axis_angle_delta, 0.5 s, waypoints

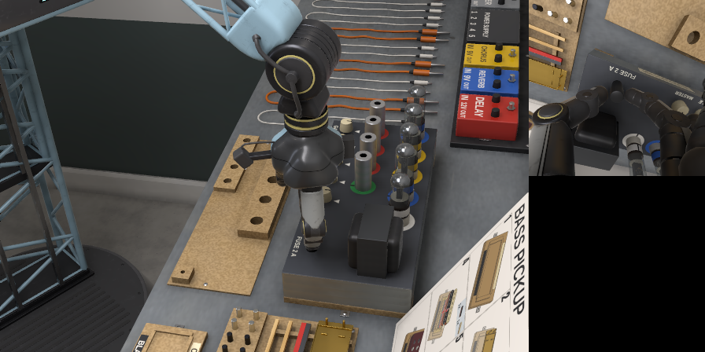R 846 141 95, 0 0 -100, -78 62 0, 22, tips 0 -24 175, 30 115 164, 0 21 177, -30 116 164. Camera 1507 -495 867, -62 52 -59, 68 73 -7

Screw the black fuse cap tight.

position: 0.0 0.0 0.0; rotation: 0.01 0.00 1.00 45.0; gripper: 0.2; thumb: 0.0 0.6 0.1; index: 0.0 0.9 -0.7; middle: 0.0 -0.5 0.1; ring: 0.0 0.9 -0.7
